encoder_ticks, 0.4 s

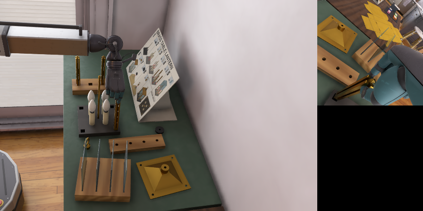R joints 14 90 269 -37 -88 87, 770 -292 991, 0 1 -100, -18 -98 0, 0, tips 15 33 122, 16 61 122, 7 33 70, -8 29 64, -17 31 57. Torso joints 697. Base. Camera 410 -1237 1906, 38 64 -67, 91 -39 15
2208,3068,269,1630,1049,3039,0,15,33,122,16,61,122,7,33,70,-8,29,64,-17,31,57,697,0,0,2048

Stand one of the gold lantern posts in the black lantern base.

2205,3064,270,1630,1051,3043,0,16,44,118,18,50,119,7,32,70,-8,29,64,-17,31,57,697,0,0,2048
